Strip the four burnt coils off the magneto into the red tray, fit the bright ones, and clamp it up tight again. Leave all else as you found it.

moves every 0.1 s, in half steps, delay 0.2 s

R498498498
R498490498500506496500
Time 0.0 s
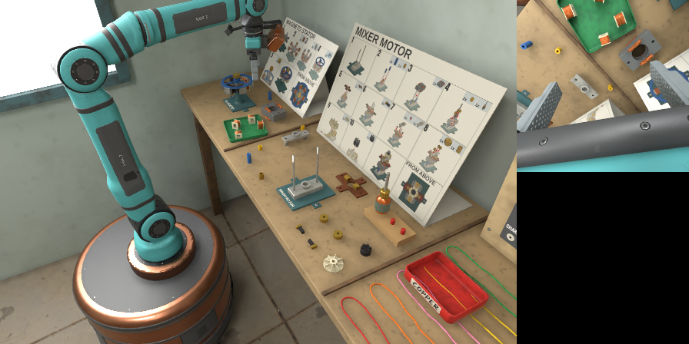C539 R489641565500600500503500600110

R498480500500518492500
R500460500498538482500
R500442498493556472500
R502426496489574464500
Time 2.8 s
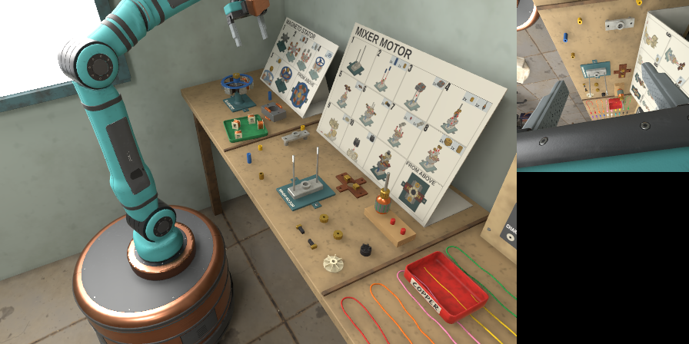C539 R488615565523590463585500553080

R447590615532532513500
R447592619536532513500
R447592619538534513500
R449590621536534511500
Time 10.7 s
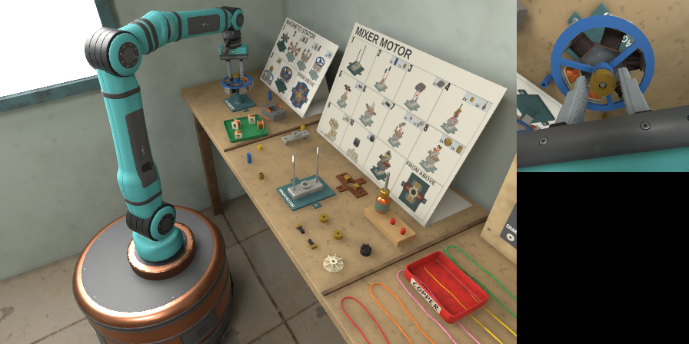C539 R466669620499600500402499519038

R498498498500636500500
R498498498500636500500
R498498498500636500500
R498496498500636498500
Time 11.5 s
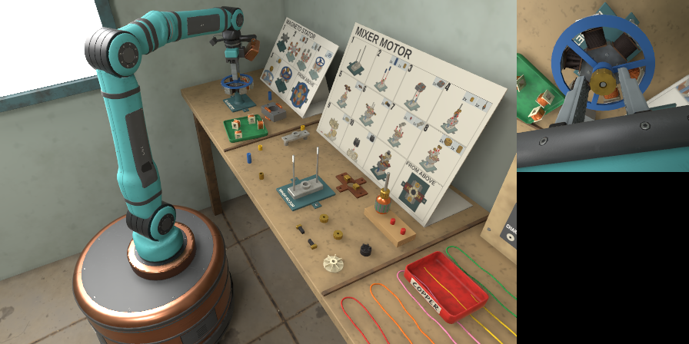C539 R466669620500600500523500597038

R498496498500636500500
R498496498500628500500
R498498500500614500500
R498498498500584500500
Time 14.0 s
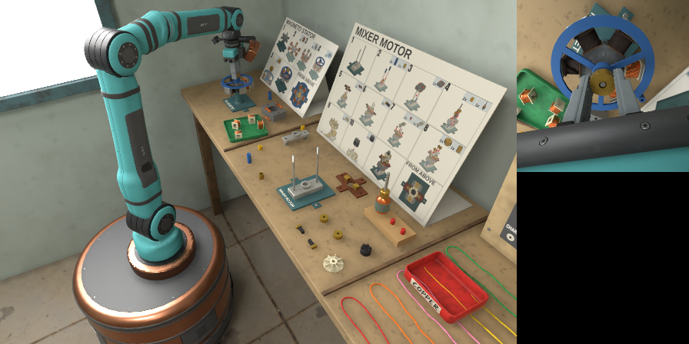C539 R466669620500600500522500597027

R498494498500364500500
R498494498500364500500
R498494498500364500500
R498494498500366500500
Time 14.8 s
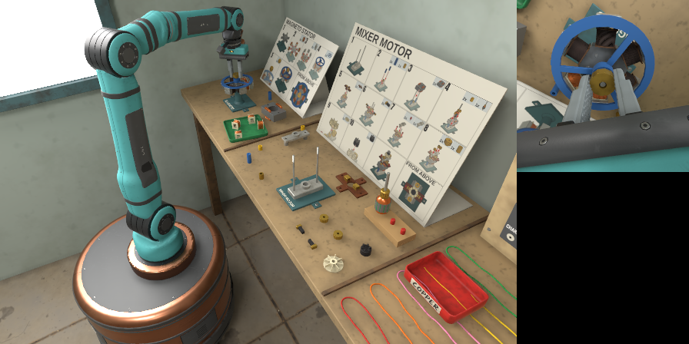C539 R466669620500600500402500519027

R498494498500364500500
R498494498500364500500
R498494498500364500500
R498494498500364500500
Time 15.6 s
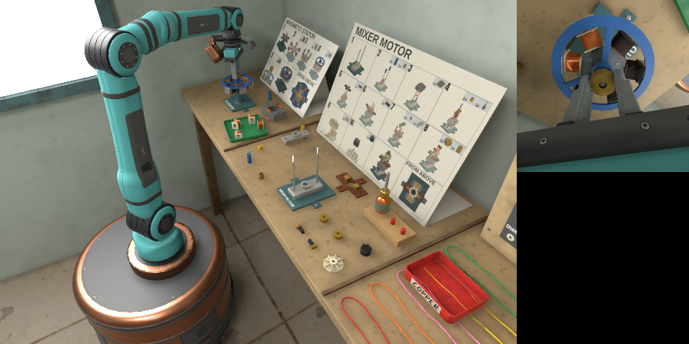C539 R466669620500600500486500401027

R498494498500388500500
R498494498500420500500
R498494498500452500511
R498494498500478500500
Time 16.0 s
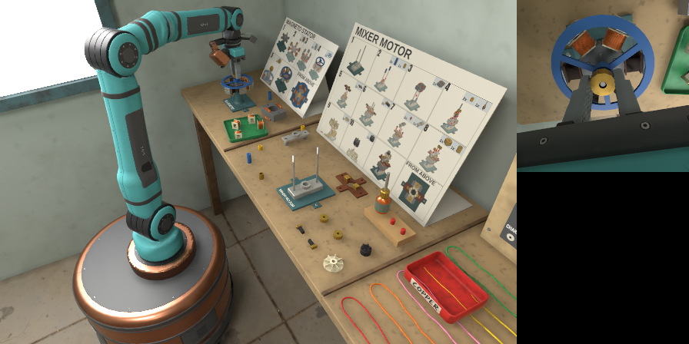C539 R466669620500600500555500417027

hold
hold
R498498500500502500500
R498498500500528500500
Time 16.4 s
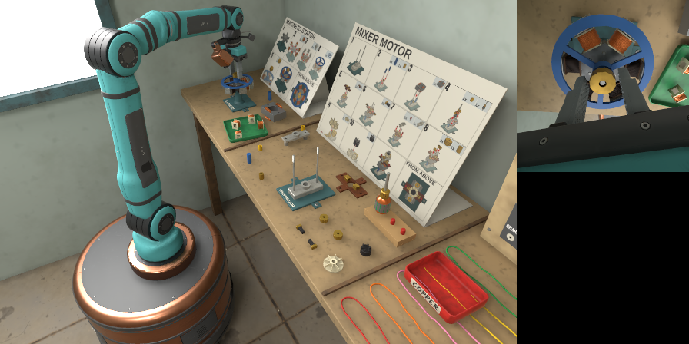C539 R466668620500600500567500426038

R498498498500560500500
R498498498500596500500
R498498498500618500500
R498498498500630500500
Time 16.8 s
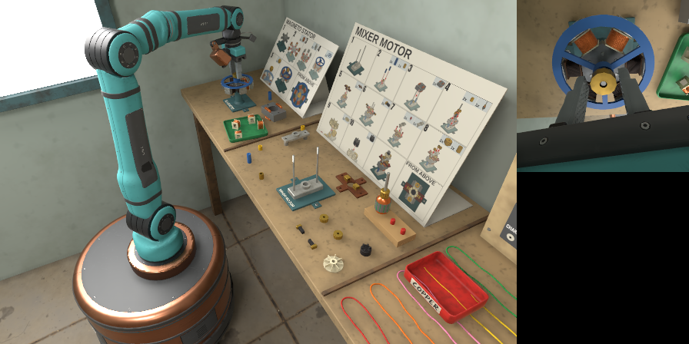C539 R466668620500600500551500414038

R498498498500634500500
R498498498500634500500
R498496498500636500500
R498496498502636500500
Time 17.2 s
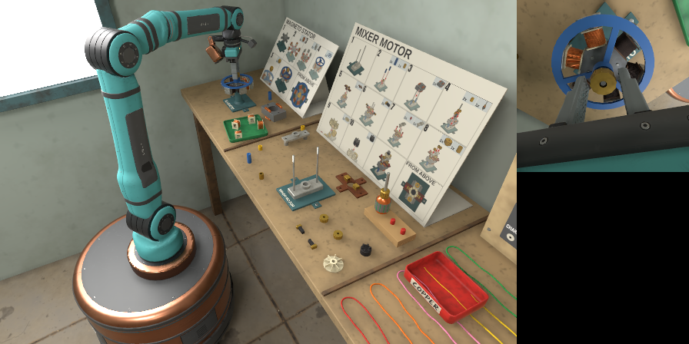C539 R466669620500600500478500403038

R498496498502636498500
R498498498500636498500
R498498498500636500500
R498498498500636500500
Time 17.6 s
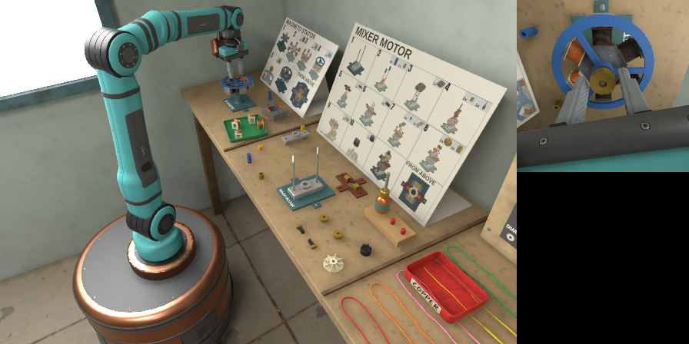C539 R466668620500600500414500449038

R498498498500634500500
R498496498500634500500
R498498498500634500500
R498496498500636498500
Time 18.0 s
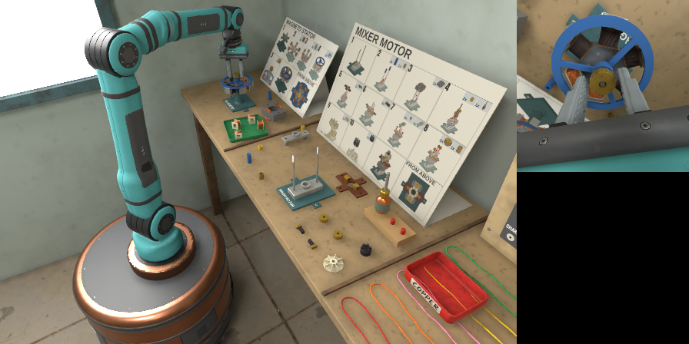C539 R466669620500600500404500526038

R498498498500636498500
R498496498500636498500
R498498498500636500500
R498498498500636500500
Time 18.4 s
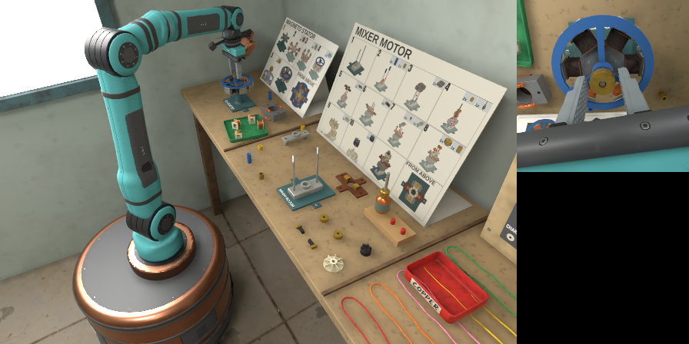C539 R466669620500600500452500588038

R498498498500636500500
R498498498500636498500
R498496498500634500500
R498496500500634500500
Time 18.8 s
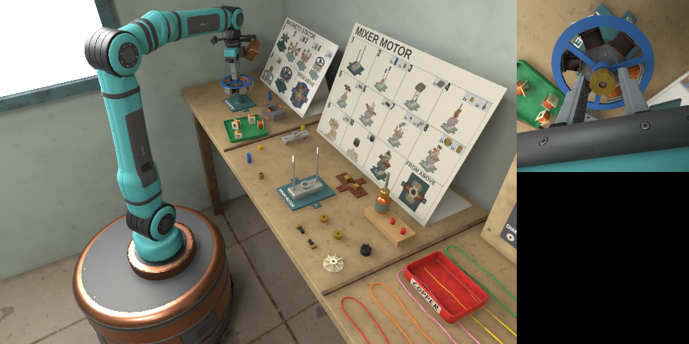C539 R466669620500600500530500595038

R498496500500634500500
R498498498500628500500
R498498498500616500500
R498498498500588500500
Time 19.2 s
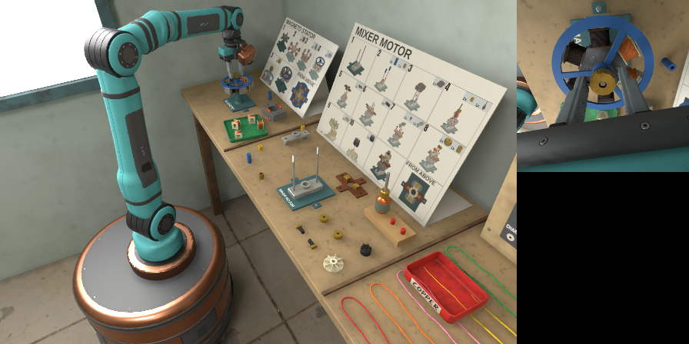C539 R466668620500600500589500545038

R498498498500556500462
R498498498500526500500
hold
hold
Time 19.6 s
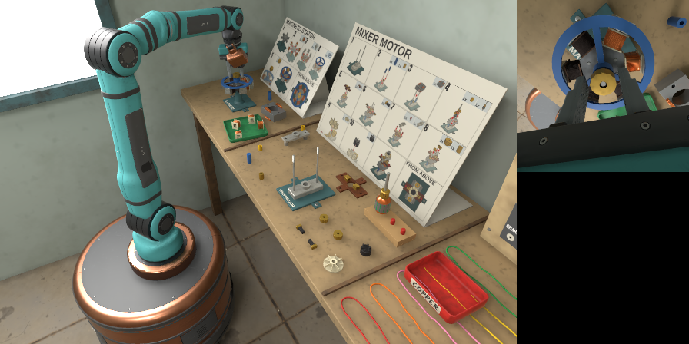C539 R466669620500600500600500497029

hold
hold
R498496498500468500500
R498496498500434500500
R498496498500396500500
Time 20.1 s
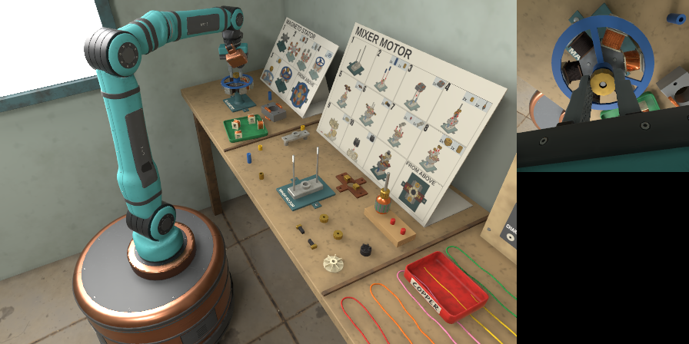C539 R466669620500600500600500495027

R498496498500378500500
R498496498500368500500
R498496498500366500500
R498496498500364500500
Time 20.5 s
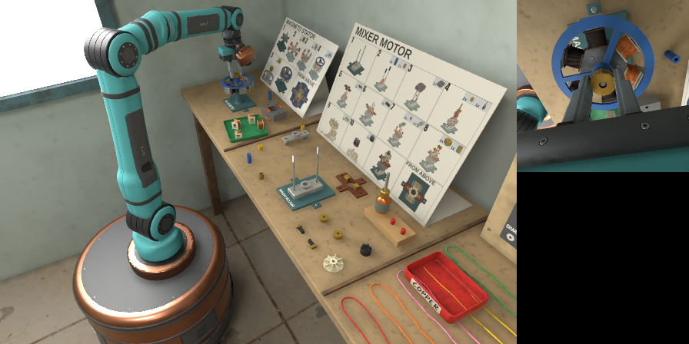C539 R466669620500600500586500552027

R498496498500364500500
R498496498500364500500
R498496498500366500500
R498496498500364500500
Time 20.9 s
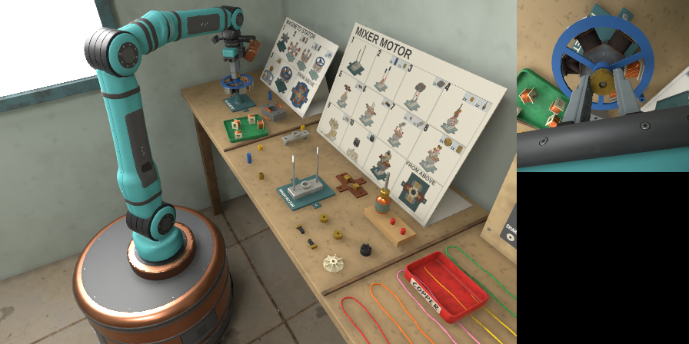C539 R466669620500600500522500598027

R498496498500364500500
R498496498500364500500
R498496500500364500500
R498496500500364500500
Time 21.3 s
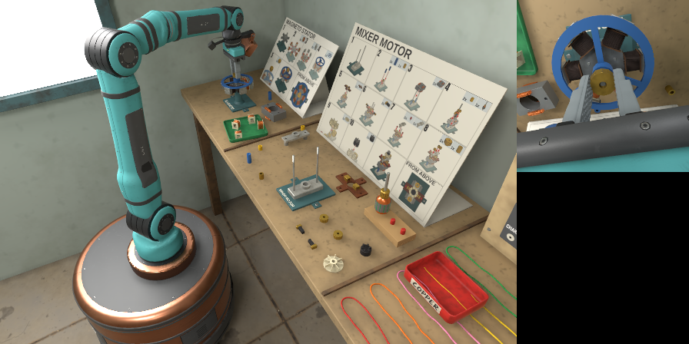C539 R466669620500600500445500584027

R498496500500364500500
R498496500502366500500
R498496500502364500500
R498496500500364500500
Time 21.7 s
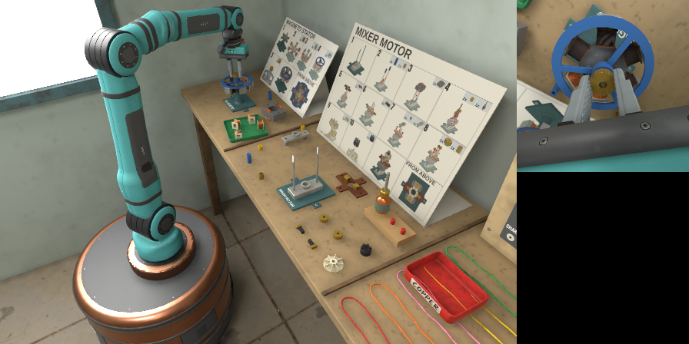C539 R466668619500600500402500518027

R498496500500364500500
R498496500500364500500
R498496500500364500500
R498496500500364500500
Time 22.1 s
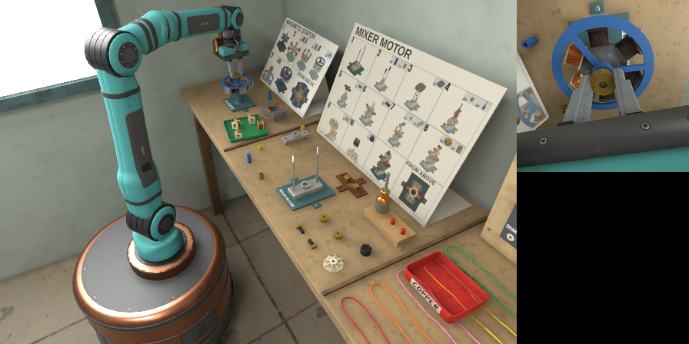C539 R466668619500600500419500442027

R496496500500366500500
R496496500500366500500
R496496498500366500500
R496496498500374500500
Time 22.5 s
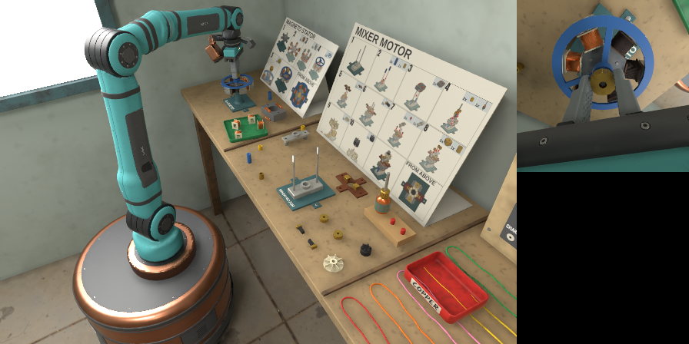C539 R466668620500600500485500401027

R496496498500388500500
R496496498500418500500
R496496498500450500511
R496496498500478500500
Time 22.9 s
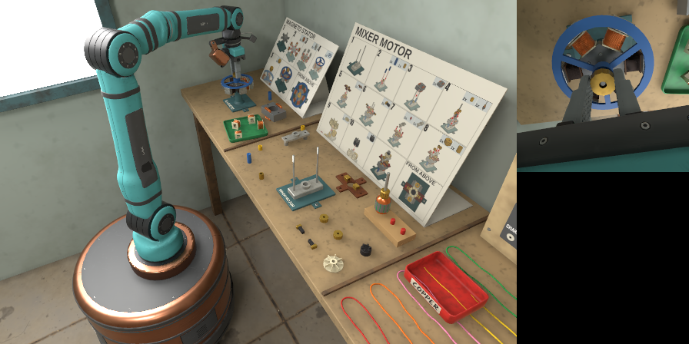C539 R466668620500600500555500416027

hold
hold
R500498498500502500500
R500498498500526500500
R498498498500558500500
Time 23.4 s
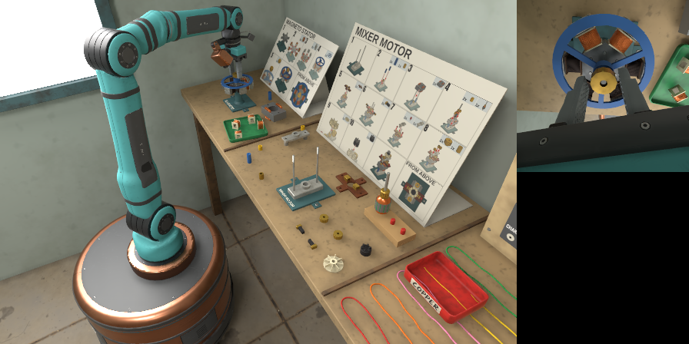C539 R466668620500600500567500426038

R498498498500596500500
R498498498500618500500
R498496498500630500500
R498496498500634500500
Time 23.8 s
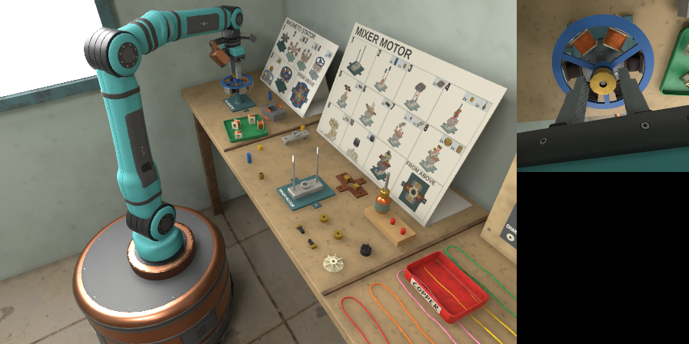C539 R466668620500600500544500410038

R498496498502636500500
R498498498502636500500
R498498498502636500500
R498498498500636500500
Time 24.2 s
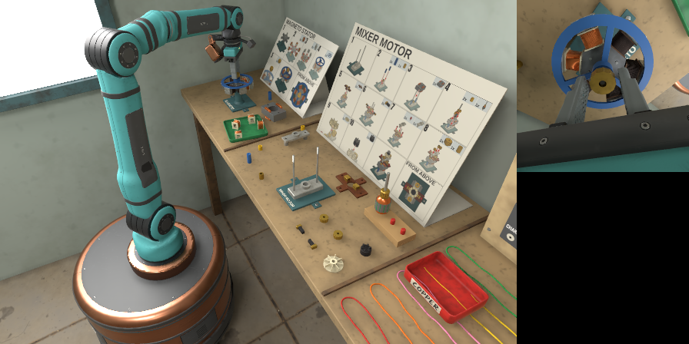C539 R466668620500600500468500405038

R498498498500636500500
R498498498500636500500
R498498498500634500500
R498498498500634500500
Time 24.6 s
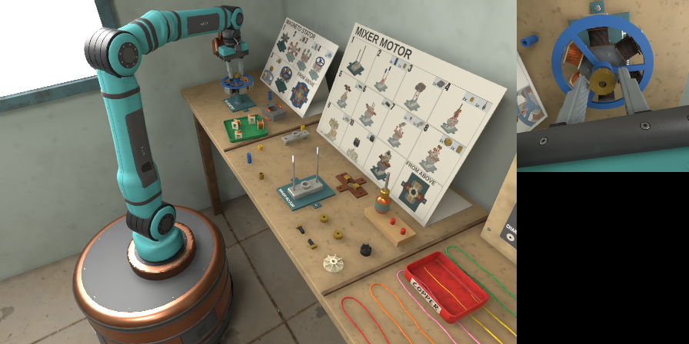C539 R466668620500600500409500458038

R498498498500634500500
R498496498500636498500
R498496498500636498500
R498496500500636498500
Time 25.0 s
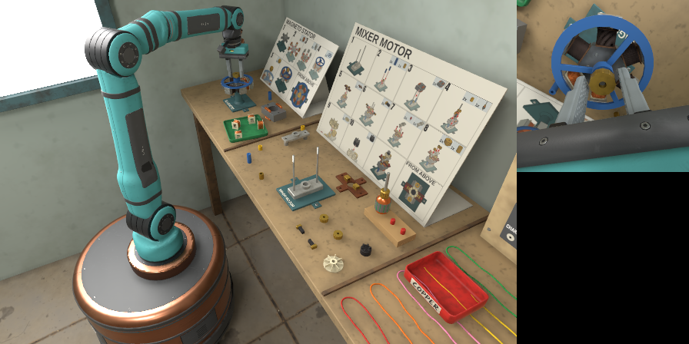C539 R466668620499600500407500535038

R498498500500636500500
R498498498500636500500
R498498498500636500500
R498498498500636498500
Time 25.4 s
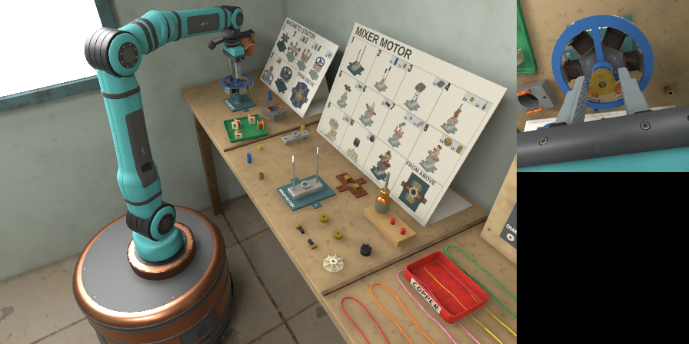C539 R466668620500600500461500592038

R498498498500636498500
R498498498500634500500
R498498498500634500500
R498498498500634500500
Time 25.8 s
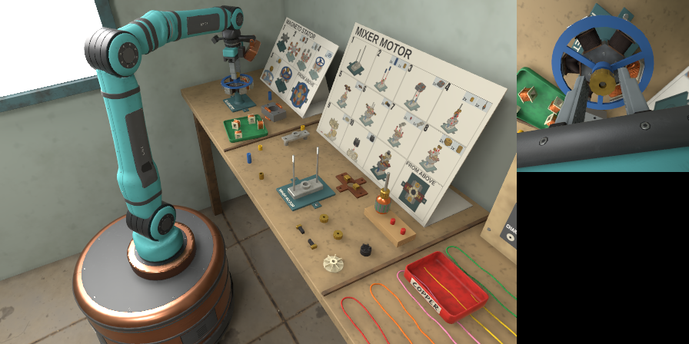C539 R466668620500600500540500592038

R498498498500628500500
R498496498500616500500
R498496498500588500500
R498496498500556500462
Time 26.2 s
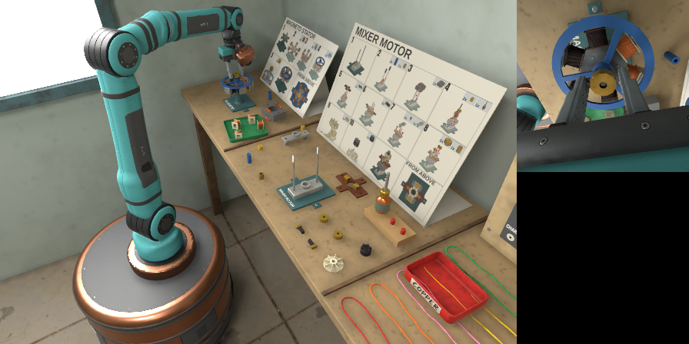C539 R466669620500600500593500536038

R498498498500526500500
R498498498
hold
hold
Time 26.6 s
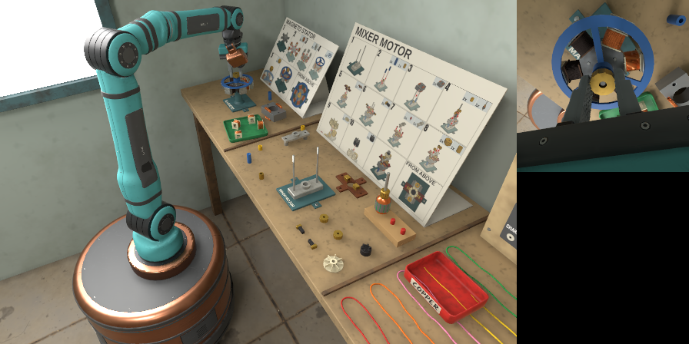C539 R466668620500600500600500495027

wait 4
R498500498
hold
hold
R498500498500468500500
R498500498500434500500
R498500498500396500500
R498500498500378500500
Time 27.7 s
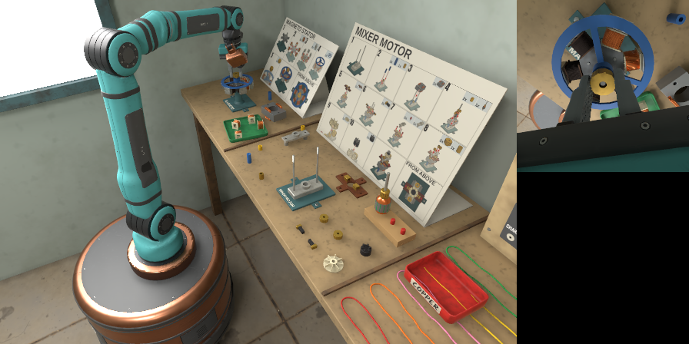C539 R466668620500600500600500498027

R498500498500368500500
R498500498500364500500
R498500498500364500500
R498500498500362500500
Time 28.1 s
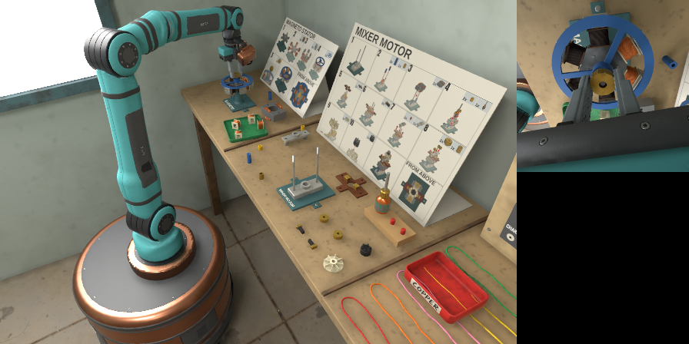C539 R466668620500600500581500559027

R498500498500362500500
R498500498500362500500
R498500498500364500500
R498500498500364500500
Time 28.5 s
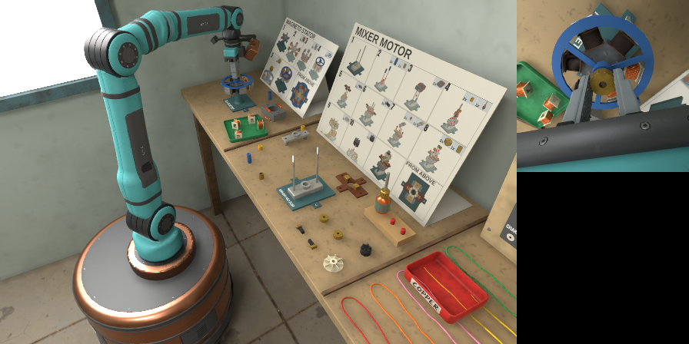C539 R466668620500600500513500599027

R498500498500364500500
R498500498500362500500
R498500498500362500500
R498500498500362500500
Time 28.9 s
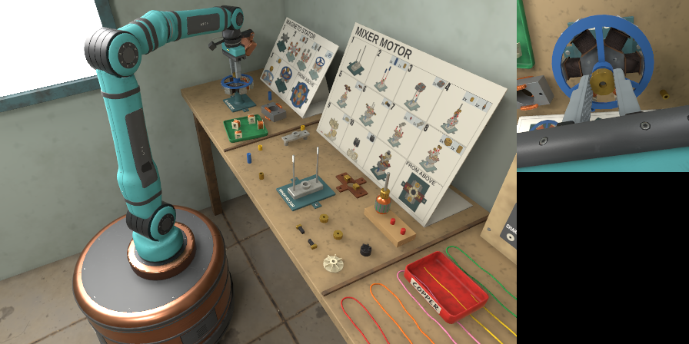C539 R466668620500600500438500578027

R498500498500364500500
R498500498500364500500
R498500498500364500500
R498500498500362500500
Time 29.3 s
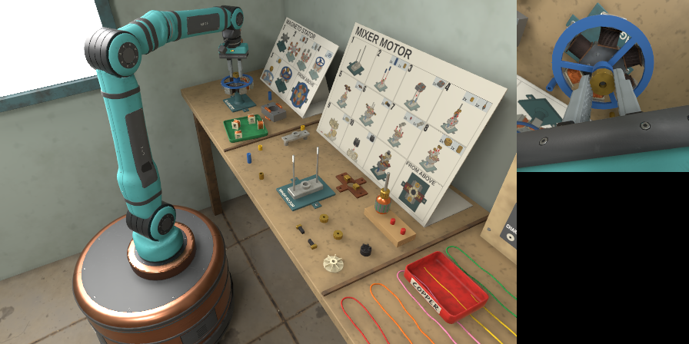C539 R466668620500600500400500509027

R498500498500362500500
R498500498500362500500
R498500498500364500500
R498500498500364500500
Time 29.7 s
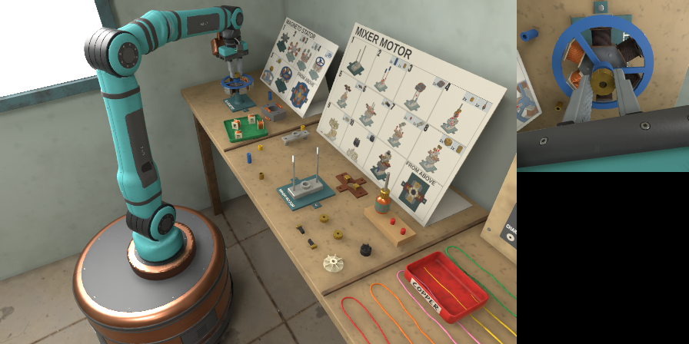C539 R466668620500600500424500434027

R498500498500364500500
R498500498500364500500
R498500498500372500500
R498500498500386500500
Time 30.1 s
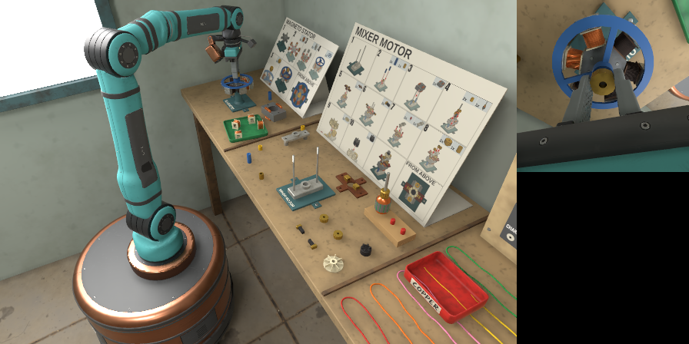C539 R466668620500600500495500400027

R498500498500416500500
R498500498500450500511
R498500498500478500500
R498498498500494500500
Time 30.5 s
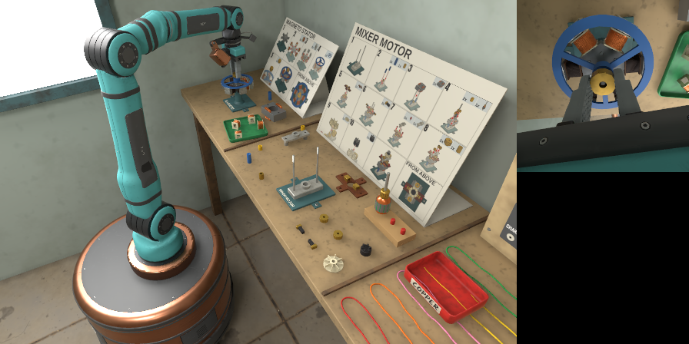C539 R466668620500600500559500419027

R498496498500522500500
R498496498500554500500
R498498498500592500500
R498498498500618500500
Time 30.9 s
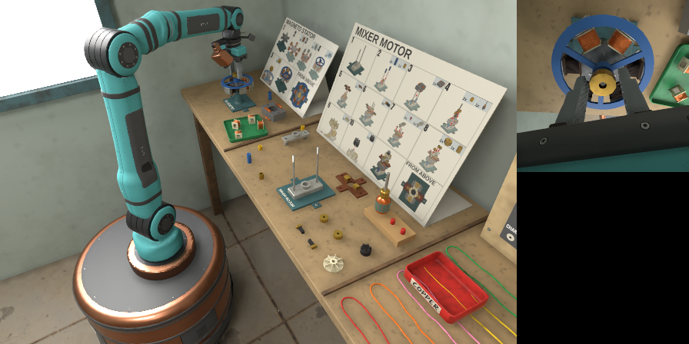C539 R466668620500600500565500424038

R498498498500632500500
R498496498500638500500
R498496498500638500500
R498498498500638500500
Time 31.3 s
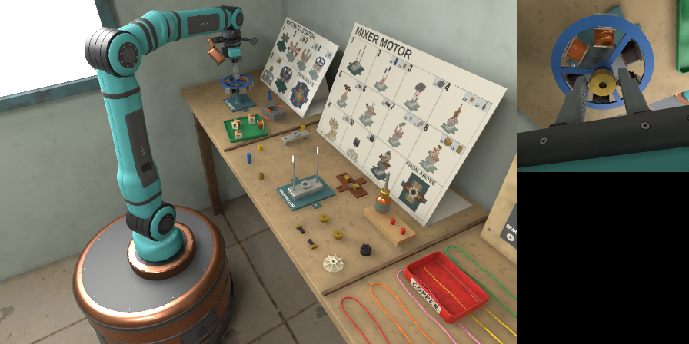C539 R466668620500600500508500400038

R498498498502638500500
R498498498502640498500
R498496498500640498500
R498498498500640500500
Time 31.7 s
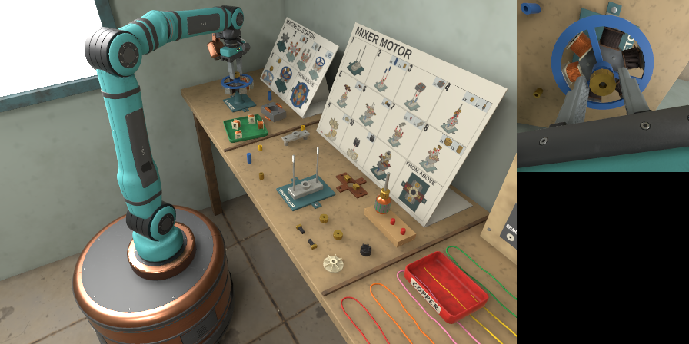C539 R466669620500600500433499426038

R498498500500638500500
R498498498502638500500
R498496498500638500500
R498498498500640500500
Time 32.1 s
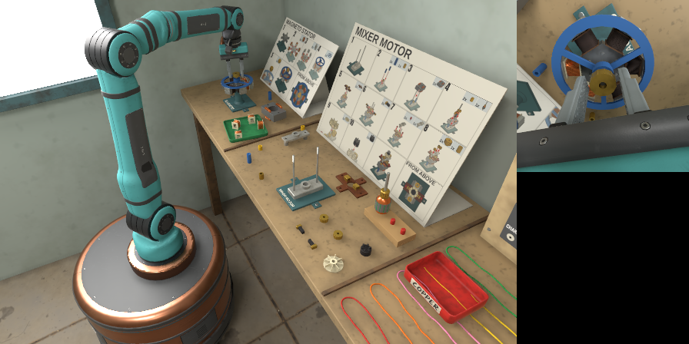C539 R466669620500600500400500500038

R498498498500640500500
R498498498500640498500
R498496498500638498500
R498498498500638498500
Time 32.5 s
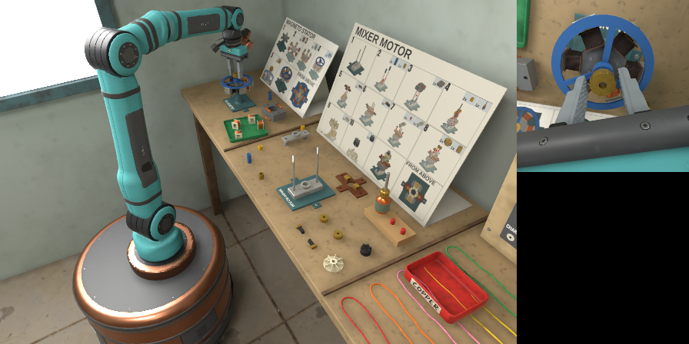C539 R466669620499600500432500573038

R498498500500638500500
R498498498500638500500
R498496498500626500500
R498498498500610500500
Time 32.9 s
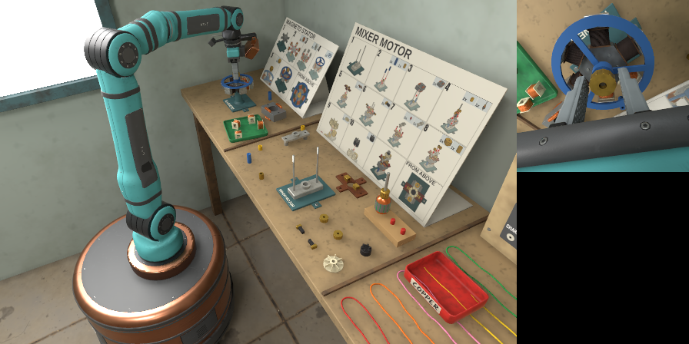C539 R466669620500600500507500600038

R498498498500578500500
R498498498500546500462
R498496498500520500500
hold
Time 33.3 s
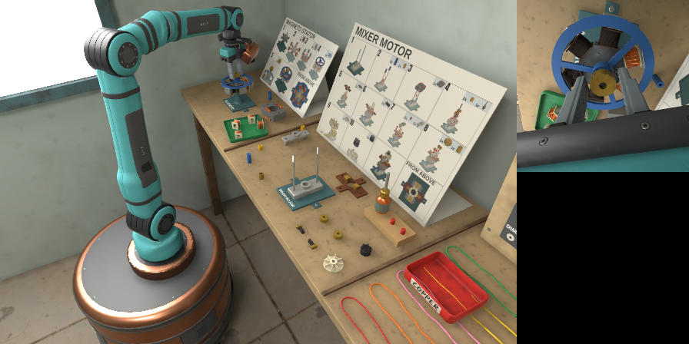C539 R466669620500600500568500573038

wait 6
R498494498
hold
hold
R498494498500468500500
R498494498500436500500
